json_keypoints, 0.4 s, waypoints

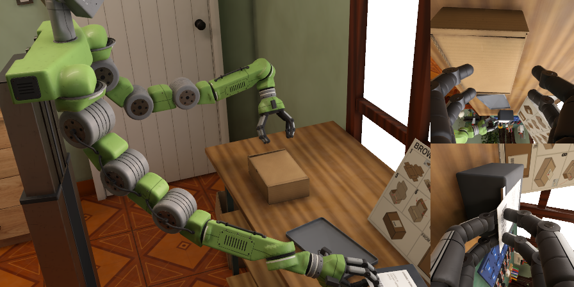R 770 -524 858, 91 -19 -37, 37 1 93, 0, tips 18 -4 145, 18 8 146, -18 5 145, -18 -6 146. L 677 208 927, 10 -49 -87, 99 17 2, 75, tips 18 46 147, 18 -45 147, -18 -45 147, -18 45 146. Base. Camera 340 -1528 1842, 5 88 -46, 99 -10 -8
{"right": {"points": [660.9, -500.5, 901.6, 766.4, -523.9, 848.5, 773.9, -523.7, 867.0], "thumb": [18.4, -4.2, 144.9], "index": [18.4, 8.1, 146.2], "middle": [-18.4, 5.5, 145.3], "ring": [-18.4, -6.1, 145.6]}, "left": {"points": [665.0, 266.9, 1031.4, 724.3, 216.4, 928.5, 630.7, 200.5, 926.2], "thumb": [18.5, 45.7, 146.6], "index": [18.4, -45.3, 146.5], "middle": [-18.4, -45.2, 146.8], "ring": [-18.4, 45.3, 146.4]}, "base": [0.0, 0.0, 0.000]}

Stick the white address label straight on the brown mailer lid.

{"right": {"points": [662.9, -500.7, 925.2, 771.6, -523.8, 878.8, 777.9, -523.7, 897.8], "thumb": [18.4, 6.2, 139.7], "index": [18.4, -11.5, 136.4], "middle": [-18.4, -12.9, 135.4], "ring": [-18.4, 12.5, 135.5]}, "left": {"points": [664.9, 266.5, 1031.6, 724.5, 215.9, 928.7, 630.4, 200.0, 926.4], "thumb": [18.5, 46.1, 146.7], "index": [18.4, -45.7, 146.5], "middle": [-18.4, -45.5, 146.8], "ring": [-18.4, 45.7, 146.4]}, "base": [0.1, 0.1, 0.000]}
